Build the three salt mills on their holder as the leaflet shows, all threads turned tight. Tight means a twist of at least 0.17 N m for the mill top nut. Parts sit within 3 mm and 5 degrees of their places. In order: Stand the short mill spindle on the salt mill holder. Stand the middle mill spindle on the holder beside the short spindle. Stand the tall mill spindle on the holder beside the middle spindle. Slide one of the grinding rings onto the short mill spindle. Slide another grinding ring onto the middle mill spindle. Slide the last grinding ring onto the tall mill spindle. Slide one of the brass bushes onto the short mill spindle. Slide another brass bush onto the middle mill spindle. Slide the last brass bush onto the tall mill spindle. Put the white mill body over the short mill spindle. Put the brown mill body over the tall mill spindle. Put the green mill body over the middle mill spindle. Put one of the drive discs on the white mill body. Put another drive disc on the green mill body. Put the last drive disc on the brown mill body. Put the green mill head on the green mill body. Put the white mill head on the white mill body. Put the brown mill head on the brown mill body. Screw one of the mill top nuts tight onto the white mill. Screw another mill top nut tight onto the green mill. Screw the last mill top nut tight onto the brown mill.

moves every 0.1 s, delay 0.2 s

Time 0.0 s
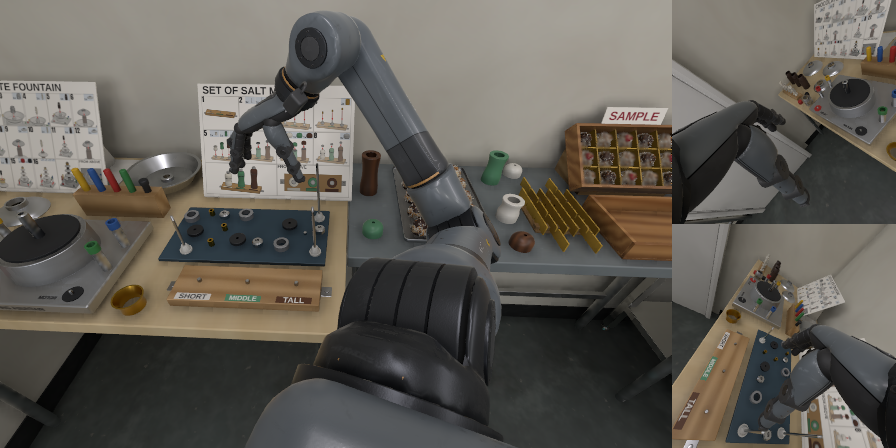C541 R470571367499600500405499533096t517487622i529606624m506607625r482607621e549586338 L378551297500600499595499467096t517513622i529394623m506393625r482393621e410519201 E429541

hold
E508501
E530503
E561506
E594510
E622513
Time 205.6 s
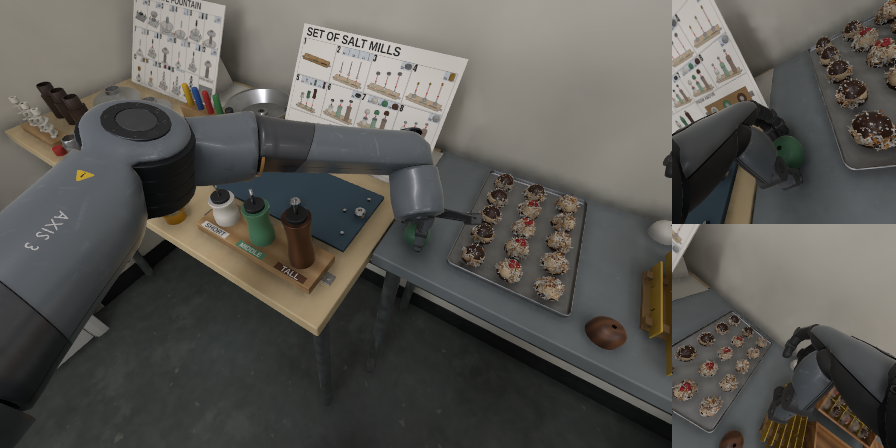C548 R614571328500600501548499588029t517515608i527577609m506544574r487540567e624539220 L543628357509600497479499402060t517491624i527415625m506415625r487460567e453547312 E500549

hold
Lt500499500i500503500m500503500
Lt500496500i500505500m500505500
Lm500505500
Li500505500m500505500
Lt500497500i500505500m500505500
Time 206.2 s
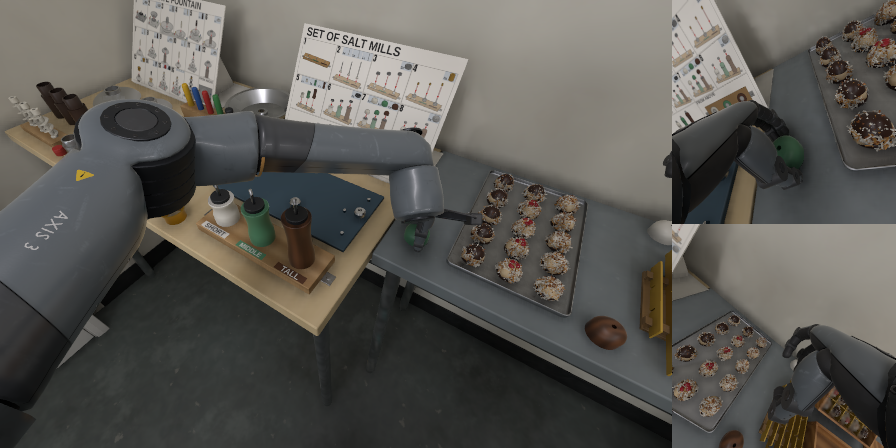C548 R614571328500600501548499588029t517515608i527577609m506544574r487540567e624539220 L543628357509600497479499402054t517489624i527418625m506419625r487460567e453547312 E500549

Lt500496500i500505500m500505500
Li500505500m500505500
Lt499501500i500505500m500500499
Li500502500
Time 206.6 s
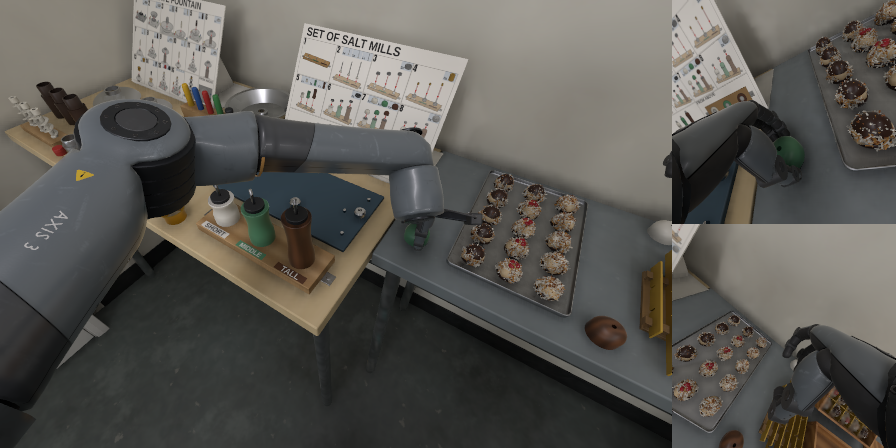C548 R614571328500600501548499588029t517515608i527577609m506544574r487540567e624539220 L543628357509600497479499402047t517487624i526424625m506423625r487460567e453547312 E500549

Lt500493499i500502499m500503499r500500499
Lt501485498i500504499m500507499r500500497
Lt502481498i500506499m500509499
L500498500t501483498i499507499m500509498r500500497
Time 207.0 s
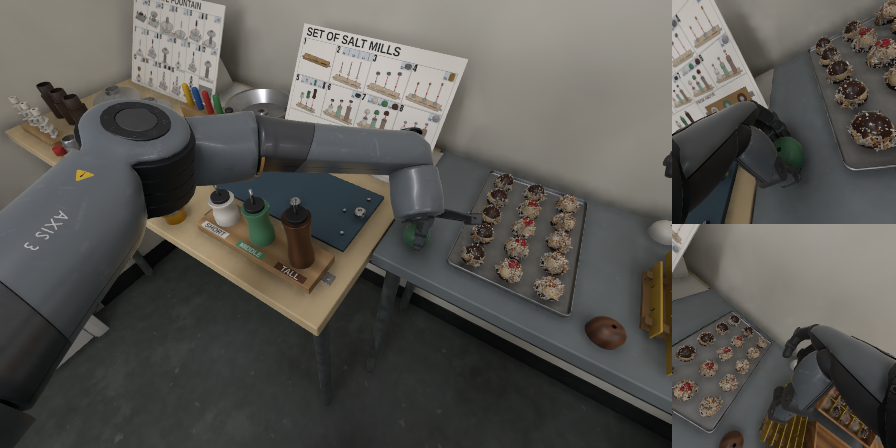C548 R614571328500600501548499588029t517515608i527577609m506544574r487540567e624539220 L543628357509600497479499402046t517487624i526426624m506424624r487460566e453547312 E500549

L500488500i499508499m500510498r500500497
L500477500r500500497
L499467500r500500497
L499459500
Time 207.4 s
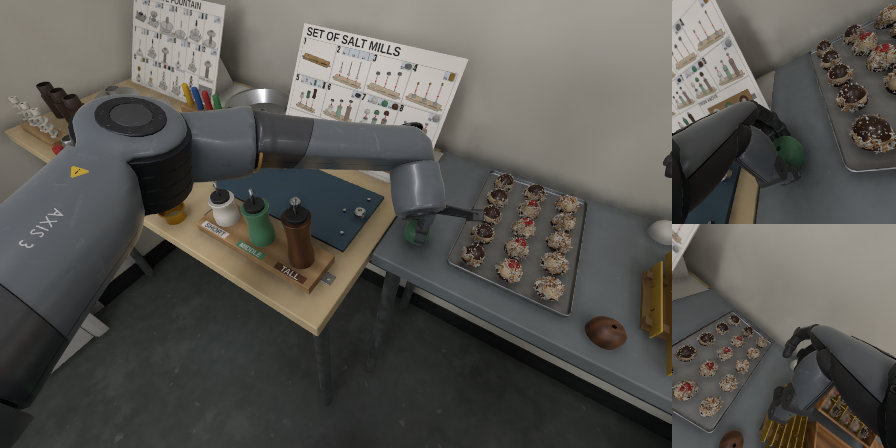C548 R614571328500600501548499588029t517515608i527577609m506544574r487540567e623539220 L543625357509600497479499402044t517485624i526426625m506424625r487460562e453546312 E500549

L500453500r500500497
L499450500
L494450499
L486452499r500499499
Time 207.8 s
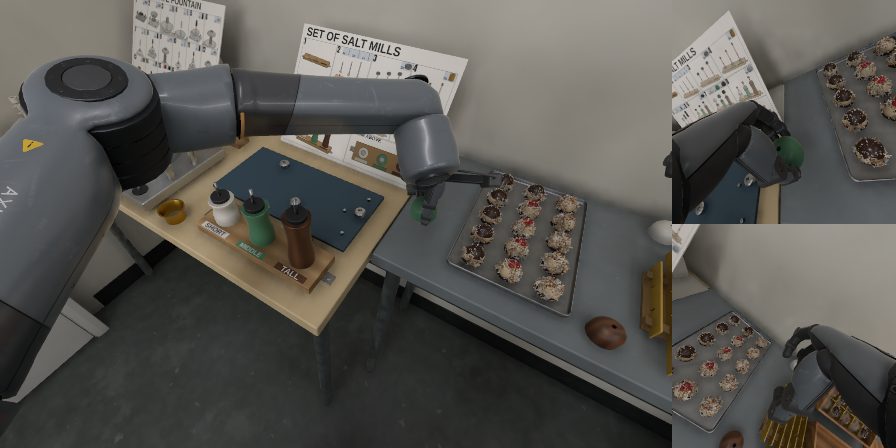C548 R614571328500600501548499588029t517515608i527577609m506544574r487540567e624539220 L543607357509600497479499402043t517485624i526426625m506425625r487460559e450538312 E500549

L474460499500501500500
L463469498
L454480498500501500500r500499499
L451488498500502501500
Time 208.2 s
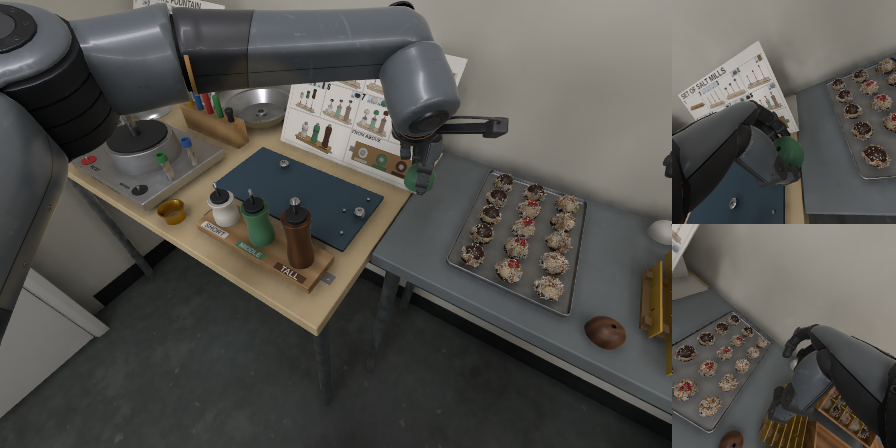C548 R614571328500600501548499588029t517515608i527577609m506544574r487540567e623539220 L535588356509600497479499402043t517485624i526426625m506425625r487459558e441528310 E500549

L449494497499502501500
L448496497499502500500
L448496497500502500500
L448497497500502501500
